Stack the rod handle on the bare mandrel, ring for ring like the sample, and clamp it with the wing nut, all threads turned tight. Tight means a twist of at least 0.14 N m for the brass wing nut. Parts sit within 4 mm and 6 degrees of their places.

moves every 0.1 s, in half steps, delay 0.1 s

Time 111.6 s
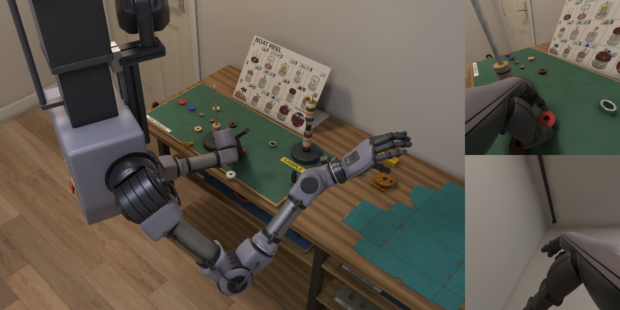C541 R600722501598518508519402500096t515488623i526605624m505606625r484606622l460602603e493779451 L501837642546587517542495410013t514474624i522436625m505456565r488459557l473461552e423788564

L471416496499502496500
L452412494497504492500i499514495m500499499r500499499l500499499
L439414493496504491500
L434418497498506490500
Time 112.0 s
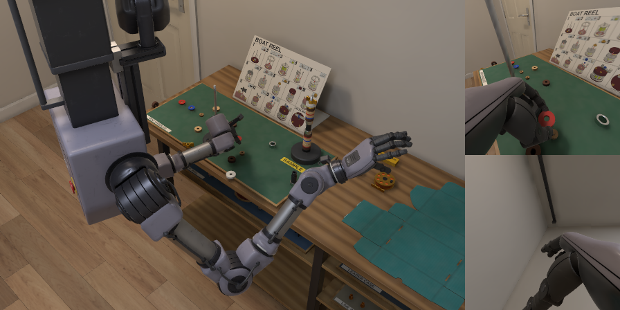C541 R600722501598518509519402500096t515488623i526605624m505606625r484606622l460602603e493779451 L495820641550585515541492409014t514474624i522436625m505455563r488458556l472461551e416790563

L431420502498508490500
L429420506499510491500
L430418515498512494500
L437418525499512498500
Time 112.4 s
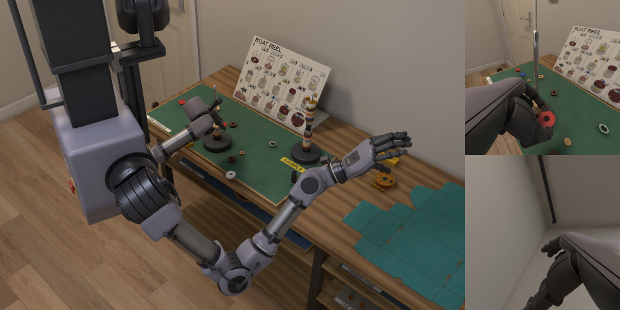C541 R600722501598518509519402500096t515488623i526605624m505606625r484606622l460602603e493779451 L481802641557581511535488407014t514475624i522436625m505455562r488457556l472460550e400792569

L444414534501514502500
L453416540503514508500
L462414546504514512500
L473418548505512514500
